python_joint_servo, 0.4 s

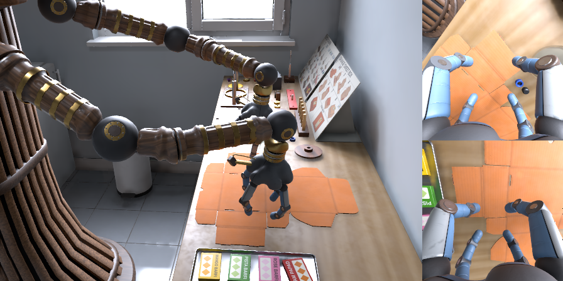R joints 20 58 -60 53 58 -96 -22, 814 -166 82, -15 14 -98, 69 72 0, 82, tips 0 -51 179, 51 0 179, 0 51 178, -51 0 179. L joints 30 70 -91 65 77 -88 -51, 776 204 81, -15 0 -99, -6 100 1, 121, tips 0 70 179, 70 0 179, 0 -70 179, -70 0 179. Torso joints 382. Base. Camera 798 -1160 799, -11 88 -45, 99 11 -3
right.servo_j([0.356, 1.012, -1.041, 0.933, 1.010, -1.675, -0.384])
right.gripper.move(0.082)
right.move_thumb(0.000, -0.051, 0.179)
right.move_index(0.051, 0.000, 0.179)
right.move_middle(0.000, 0.051, 0.178)
right.move_ring(-0.051, 0.000, 0.179)
left.servo_j([0.524, 1.216, -1.584, 1.134, 1.343, -1.530, -0.882])
left.gripper.move(0.121)
left.move_thumb(0.000, 0.070, 0.179)
left.move_index(0.070, 0.000, 0.179)
left.move_middle(0.000, -0.070, 0.179)
left.move_ring(-0.070, 0.000, 0.179)
torso.move(0.382)
base.move(0.000, 0.000, 0.000)

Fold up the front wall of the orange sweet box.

right.servo_j([0.347, 1.005, -1.038, 0.910, 1.011, -1.662, -0.396])
right.move_middle(0.000, 0.051, 0.179)
left.servo_j([0.531, 1.204, -1.589, 1.136, 1.332, -1.521, -0.884])
